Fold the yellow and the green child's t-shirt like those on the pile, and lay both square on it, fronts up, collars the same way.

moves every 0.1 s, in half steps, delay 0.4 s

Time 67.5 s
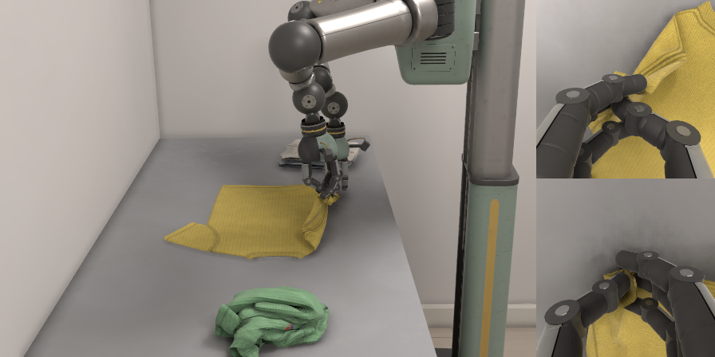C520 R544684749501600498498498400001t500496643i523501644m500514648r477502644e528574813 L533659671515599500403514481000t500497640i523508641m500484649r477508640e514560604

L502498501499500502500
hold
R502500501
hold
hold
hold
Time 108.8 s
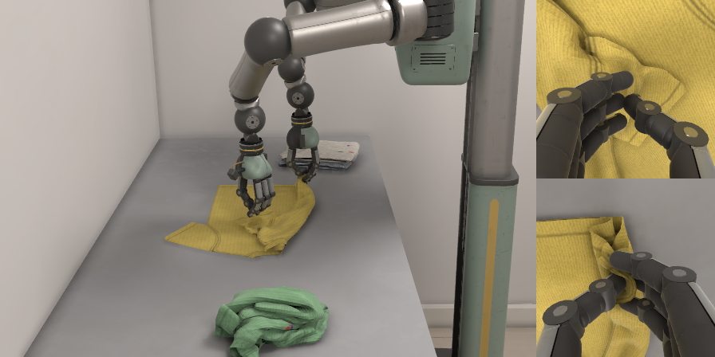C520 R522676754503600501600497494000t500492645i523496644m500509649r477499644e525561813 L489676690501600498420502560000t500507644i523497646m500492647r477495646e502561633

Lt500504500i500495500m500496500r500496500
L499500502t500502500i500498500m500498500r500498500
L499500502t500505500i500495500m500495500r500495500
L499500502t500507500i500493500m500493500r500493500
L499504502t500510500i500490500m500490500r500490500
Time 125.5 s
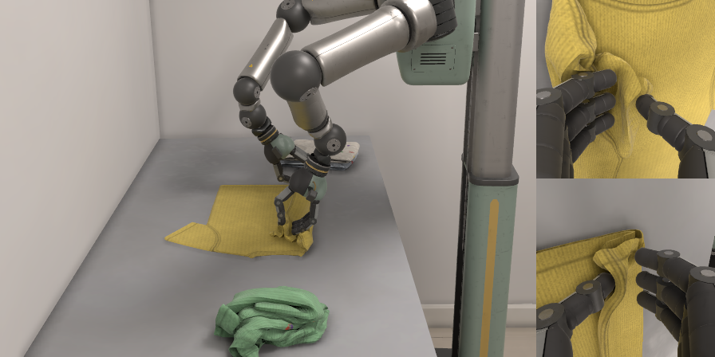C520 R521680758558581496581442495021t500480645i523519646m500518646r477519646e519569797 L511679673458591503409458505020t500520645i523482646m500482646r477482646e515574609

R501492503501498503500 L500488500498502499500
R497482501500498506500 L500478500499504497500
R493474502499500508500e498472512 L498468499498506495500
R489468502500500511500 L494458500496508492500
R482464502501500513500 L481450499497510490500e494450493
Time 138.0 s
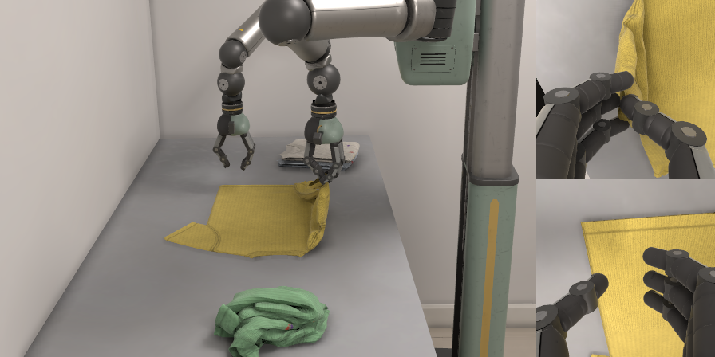C520 R472666760500600501600500495032t500475645i523524646m500524646r477524646e519552801 L532649673500600500405500530000t500504643i523497645m500487648r477498644e510547611

hold
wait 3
L497502501501500498500
L492506504501500496500
L486510503500500494500
L482514504501502492500
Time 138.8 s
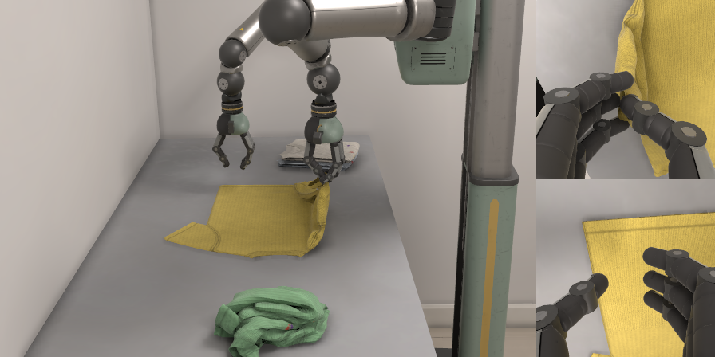C520 R473666760500600501600500495032t500475645i523524646m500524646r477524646e519552801 L532649673500600500405500530000t500504643i523497645m500487648r477498644e510547611

L474516505500502489500
L470516506500502487500
L468516505500504487500r500501500
L468516505500504487500
L467516507500502487500
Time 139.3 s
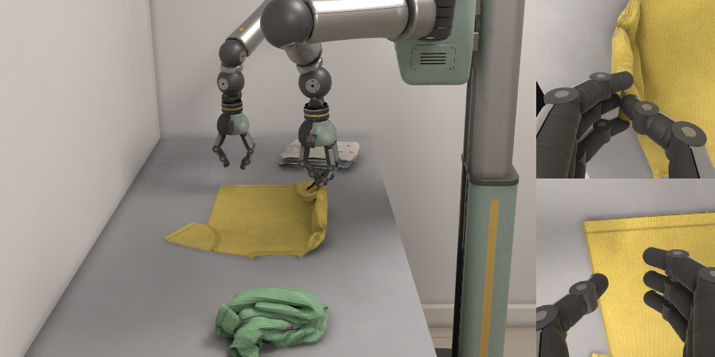C520 R473666760500600501600500495032t500475645i523524646m500524646r477524646e519552801 L528652674506600500405506531000t500504643i523497645m500487648r477498644e511549609

L468516505500502489500
L466516505500502489500
L466518505500504487500i500501500
L466518505500504487500e485506529
L469518503500502487500e483508530
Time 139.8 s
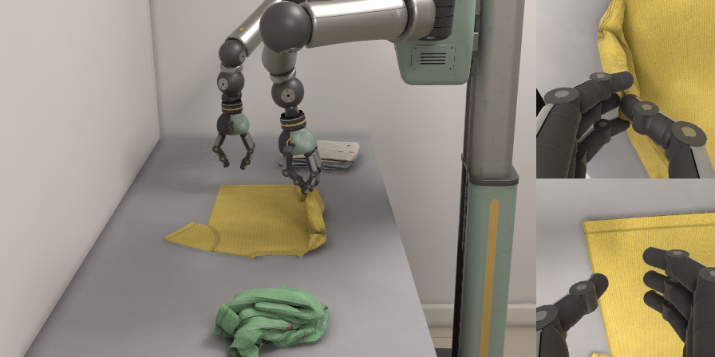C520 R473666760500600501600500495032t500475645i523524646m500524646r477524646e519552801 L519657675519598500407518533000t500504643i523497645m500487648r477499645e510552612

L468520505500502487500e485508535
L471522504500502487500m500512496e487512536
L471522504500502487500e486518537
L473522505500504487500
L473524505500504489500
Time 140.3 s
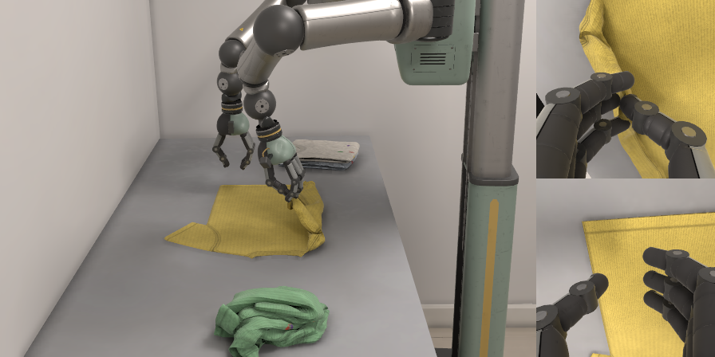C520 R472666760500600501600500495032t500475645i523524646m500524646r477524646e519552801 L509662676531595499411529536000t500504643i523498645m500487648r477499645e506554619

L473526505500502489500
L475528504500502487500
L478530502500504487500
L480530503500504487500
L482530504500502487500
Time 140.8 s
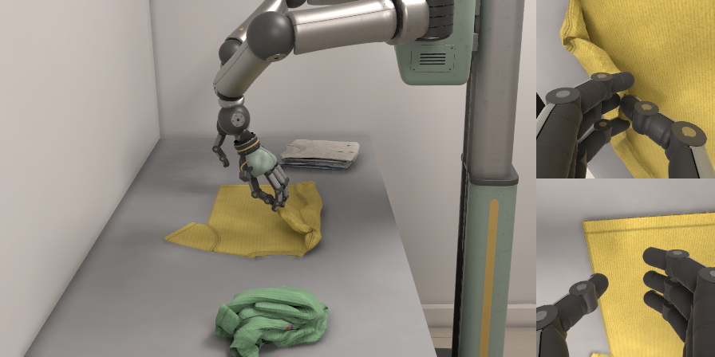C520 R472666760500600501600500495032t500475645i523524646m500524646r477524646e519552801 L501669678542591498416540538000t500504643i523498645m500488648r477499645e503559630

L486528503499502491500
L490524503500502494500
L496518500500502494500
L496512500500502496500
hold
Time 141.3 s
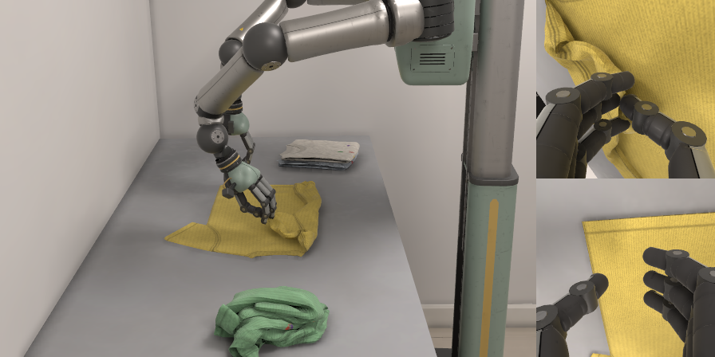C520 R472666760500600501600500495032t500475645i523524646m500524646r477524646e519552801 L495677678554584498423550540000t500504643i523498645m500488648r477499645e501567645

L503502499500500500500
hold
L503498499
hold
L502498501
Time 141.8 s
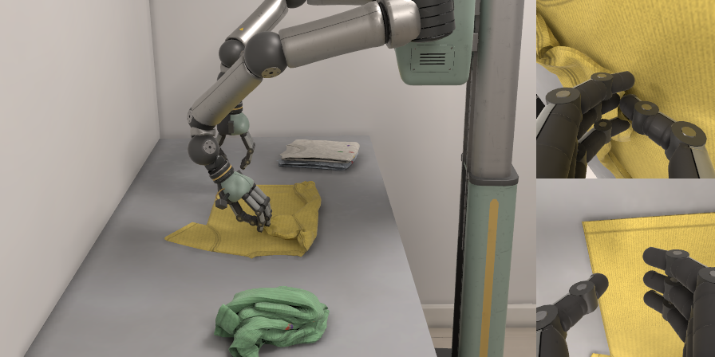C520 R473666760500600501600500495032t500475645i523524646m500524646r477524646e519552801 L493681679557582496426553541000t500504643i523498645m500488648r477499645e501571652

L499498504
L493500506
L491500507
L493500508
L493500508
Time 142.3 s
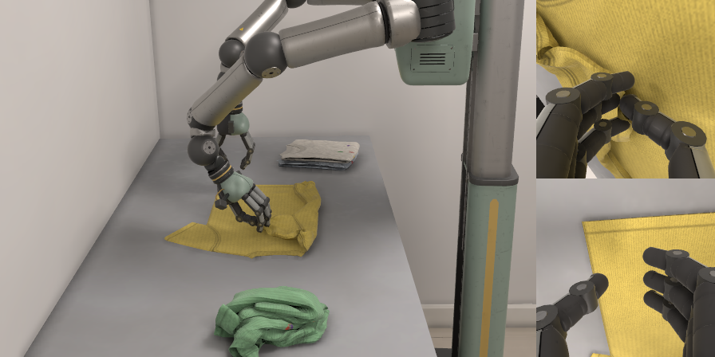C520 R473666760500600501600500495032t500475645i523524646m500524646r477524646e519552801 L492681679557582497426553541000t500504643i523498645m500488648r477499645e501571653

L493498506
hold
Lt500493497m500511496
L503496499t500498499i500497501m500508497r500497501
L503494499t500504501i500494502m500505498r500494502
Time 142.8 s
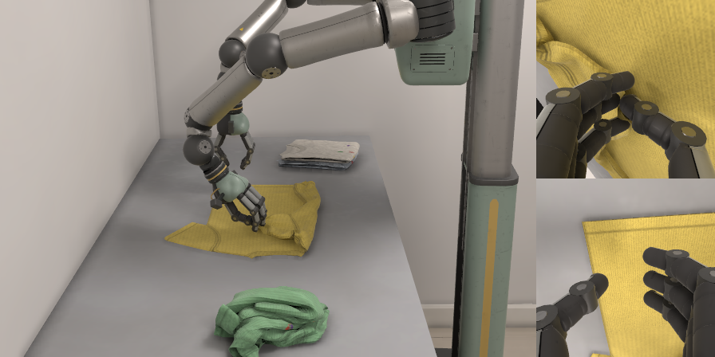C520 R473666760500600501600500495032t500475645i523524646m500524646r477524646e519552801 L489682681557582497426553541000t500504643i523498645m500488648r477499645e502573659

L503494499t500510502i500490502m500500498r500489502
L501494498t500507502i500495501m500503498r500494501
Lt500508501i500494500m500498499r500494500
L503494499t500503500i500498500m500499500r500498500
L503494499t500505500i500495500m500495500r500495500
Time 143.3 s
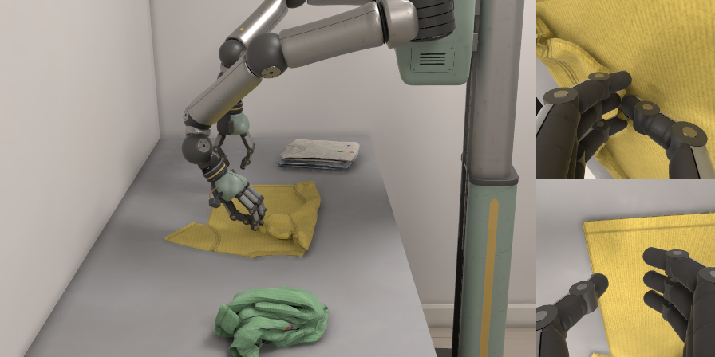C520 R473666760500600501600500495032t500475645i523524646m500524646r477524646e519552801 L489681682557582497426553541000t500508644i523493646m500489647r477493646e502573659

L503494499t500502500i500498500m500497500r500497500
L503494499t500505500i500495500m500495500r500495500
L501494498t500502500i500498500m500498500r500498500
Lt500505500i500495500m500495500r500495500
Lt500507500i500493500m500493500r500493500
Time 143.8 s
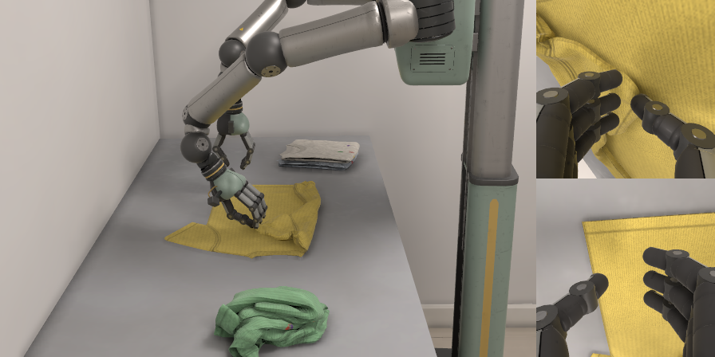C520 R473666760500600501600500495032t500475645i523524646m500524646r477524646e519552801 L488680681557582497426553541011t500515645i523486646m500486646r477486646e502572660

L504498500
hold
hold
hold
hold
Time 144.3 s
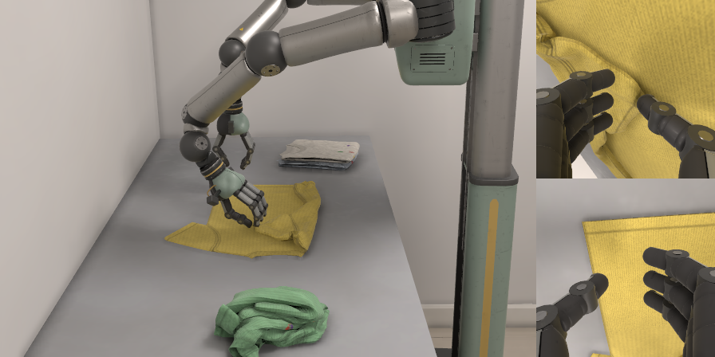C520 R473666760500600501600500495032t500475645i523524646m500524646r477524646e519552801 L488680681557582497426553541025t500522645i523479646m500479646r477479646e502572660

hold
hold
L507496498
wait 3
R502500501 L501490498501500503500
R500502500 L496480499502500507500
R500502500 L492472499501502509500
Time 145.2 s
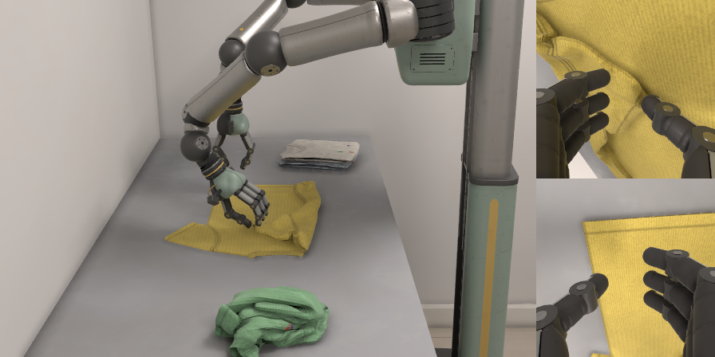C520 R473666760500600501600500495032t500475645i523524646m500524646r477524646e519552801 L488680681557582497426553541029t500524645i523478646m500477646r477477646e501571659

R498502499i500499500m500499500 L486466497500502511500
R497504503 L478464496501502515500
R497506503498500499500 L472464496502502518500
R497506501 L467468496503504516500
R497506501 L463474495501504515500
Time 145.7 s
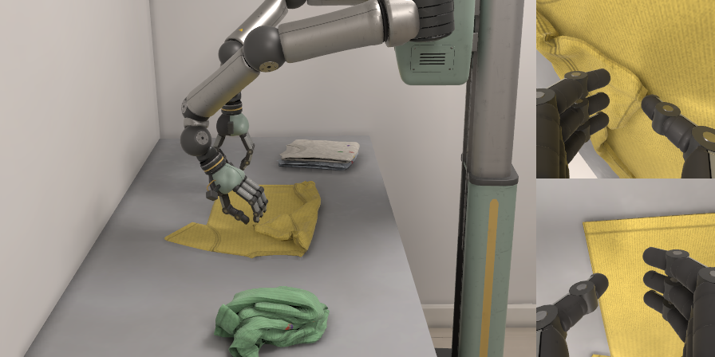C520 R472667760500600501600500495032t500475645i523524646m500524646r477524646e519553800 L486675681553585497424549543029t500524645i523478646m500477646r477477646e500566653

R499506504501502498500 L460478494501502515500
R499506504i500501500 L460484494501502515500
R497506501i500500501r500499500 L456488492502504518500
R496504500 L456492492502504518500
R497504501i500499500 L457496495500502517500
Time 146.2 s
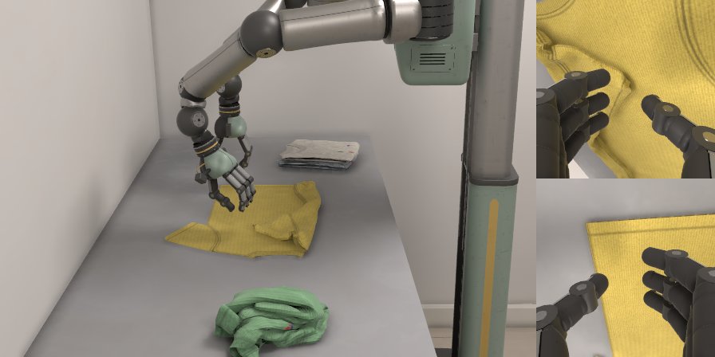C520 R471669760500600500600499494031t500475645i523523646m500523646r477524646e519554799 L476668680539592497419537545029t500524645i523478646m500477646r477477646e499558647

R497506503 L457500495501502515500
R497506503 L457502495503502516500
R497506501 L457506495502504518500
R497506501499502497500t500501500 L459510495502504518500
R497504501 L459512495500502517500e501522509
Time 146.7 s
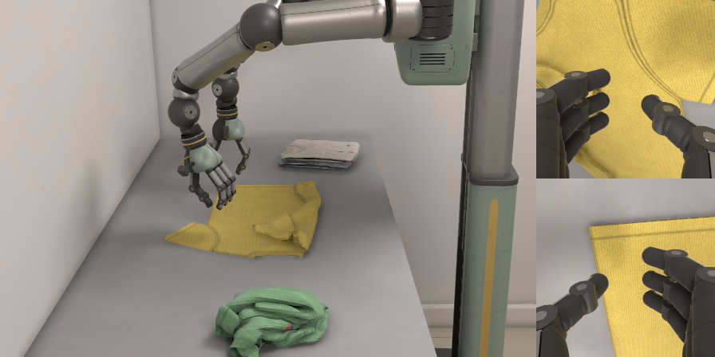C520 R469671761501600500600499494031t500475645i523523647m500523646r477523646e518556798 L463666679525597497415523548029t500524645i523478646m500477646r477477646e499555646

R497504503 L463514495501502515500e502526507
R499504504 L469514497501502513500
R500502500 L475512497502502511500
R500502500 L485508501501502509500
L494502500
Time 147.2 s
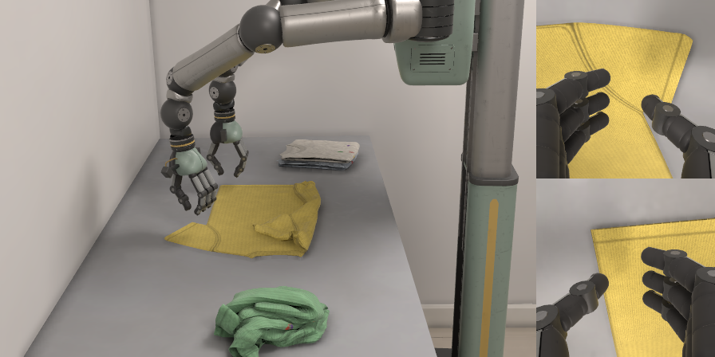C520 R468673761503600499600497493030t500475645i523523646m500523646r477523646e518558796 L450669678510599498414509550029t500524645i523478646m500477646r477477646e500558646

hold
hold
R502504501 L501506498
R501510503 L496514499
R501514503 L496520499
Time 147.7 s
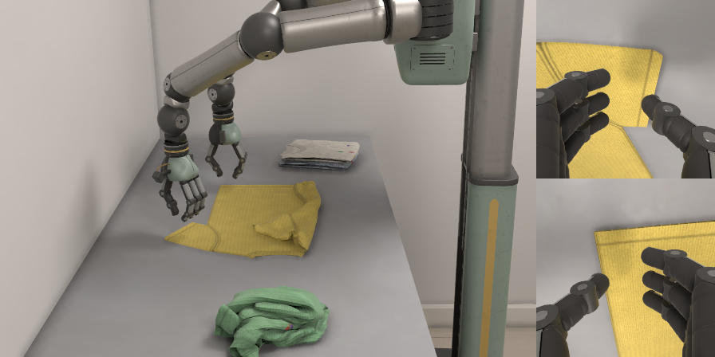C520 R467674762502600499600497493030t500476645i523523646m500523646r477523646e518558796 L445672677503600499415503552029t500524645i523478646m500477646r477477646e500560646

R500518504 L496522499
R500518506e499528491 L496524499499502502500
R502518507e500530494 L496524499
R502518505 L496524499500502500500
R500518504500500500500 L494522498e508544541
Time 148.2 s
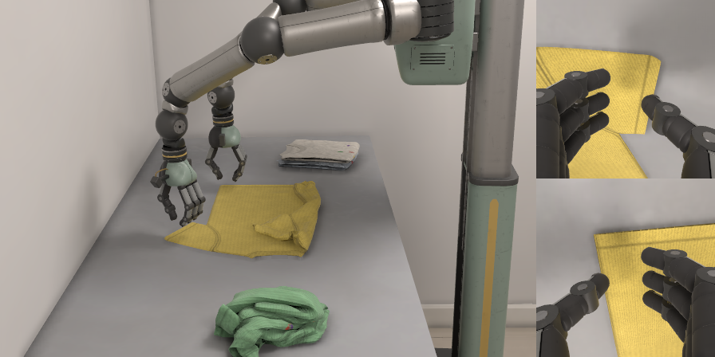C520 R467678762503600499600497493030t500476645i523523646m500523646r477523646e517561794 L443676677503600499415503552029t500524645i523478646m500477646r477477646e500564650

R500516504 L496520499
R501512503 L499516497
R502506501 L503508499
hold
hold
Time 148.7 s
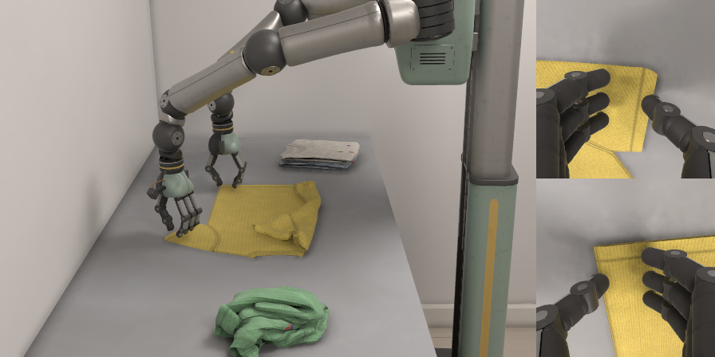C520 R466683764503600499600497493030t500476645i523523646m500523646r477523646e518566793 L441683677503600499415503553029t500524645i523478646m500477646r477477646e501572656

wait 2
L504498500
R502500501 L504500500
R502502501 L504502500
R504504500 L505504498
R504504500 L507504498
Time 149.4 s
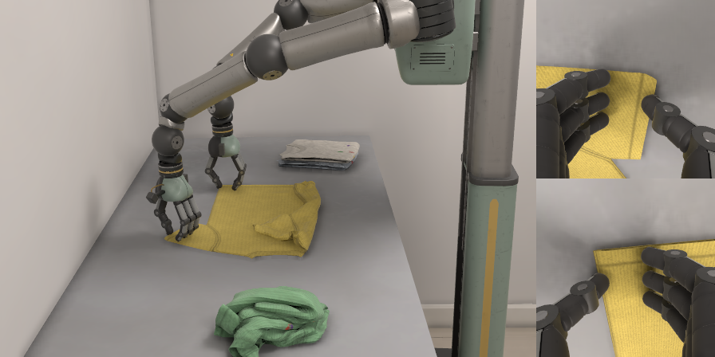C520 R466684764503600499600497493030t500476645i523523646m500523646r477523646e518567793 L440684677502600499415503553029t500524645i523478646m500477646r477477646e502573658

R503504499 L507502498
L507502498
L506504500
hold
R504504501 L507502498t500501500
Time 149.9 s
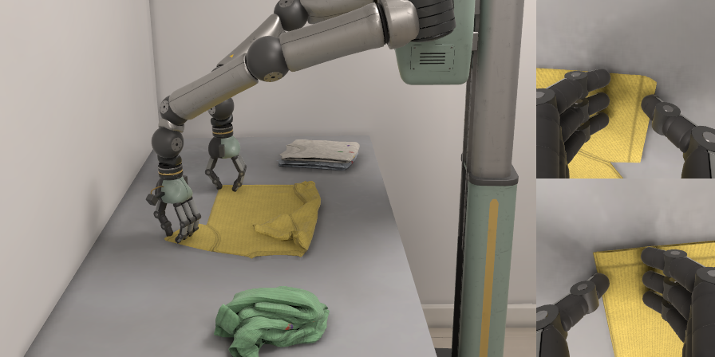C520 R466685764503600499600497493030t500476645i523523646m500523646r477523646e518567793 L440685677502600499415503553029t500524645i523478646m500477646r477477646e502575659

hold
R504502501501500498500
hold
L507504498
Lt500502501
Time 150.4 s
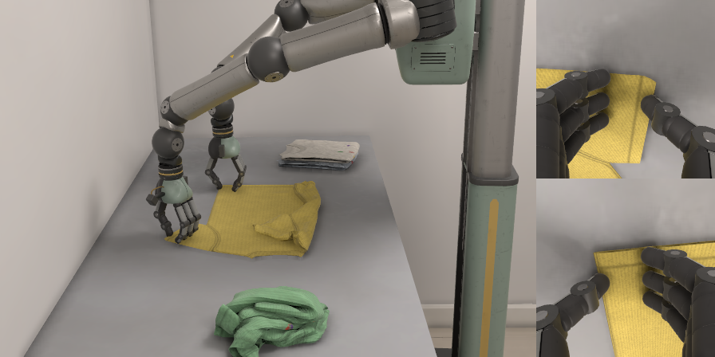C520 R466685764502600500600498493030t500476645i523523646m500523646r477523646e518568793 L440685677502600499415502553029t500524644i523478646m500477646r477477646e502575659

R504504501t500499501i500500501
hold
hold
R504504501500500500500
R504502501499500502500 L507504498501500503500
Ri500501500 L507502498t500503501
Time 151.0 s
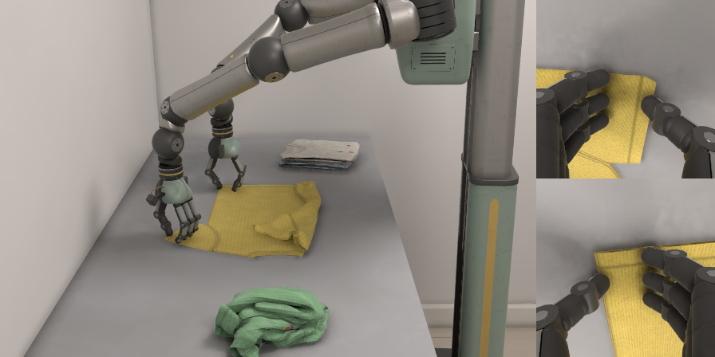C520 R466685764503600500600497493030t500476645i523522647m500523646r477523646e518568792 L440686677502600499415502553029t500524644i523478646m500477646r477477646e502575659

Rt500499500 Lt500503501
R504504500t500501500i500499500 L507502498t500501500
Rt500505499i500497500m500498500r500498500 Lt500496499i500502500m500502500r500502500
R506502500t500510497i500494499m500496499r500496499 L508502496t500491497i500504499m500504499r500504499
R506502500t500512496i500493498m500494499r500494499 L510502497t500489497i500506499m500505499r500505499
R506502500t500510497i500494499m500495499r500494499 L508502496t500490497m500505499r500505499
